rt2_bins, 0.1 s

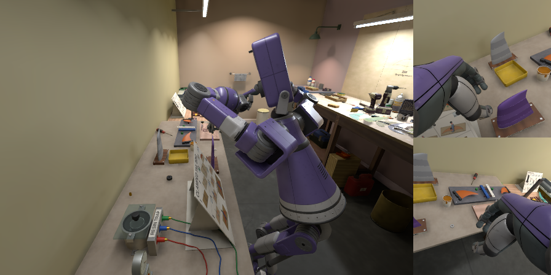R 439 -331 347, -1 20 -98, 100 0 -1, 29, tips 15 25 125, 24 69 126, 7 69 125, -10 41 66. L 421 4 284, 22 -18 -96, -73 -68 -4, 32, tips 15 -23 124, 23 -70 125, 6 -70 125, -10 -40 66. Base. Camera -196 783 698, 60 -68 -42, -75 -67 1

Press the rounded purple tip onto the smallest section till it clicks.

1 128 128 128 128 128 128 178 128 128 128 128 128 128 128 128 128 128 128 128 128 128 128 128 128 128 171 128 128 128 128 128 128 128 128 128 128 128 128 128 128 128
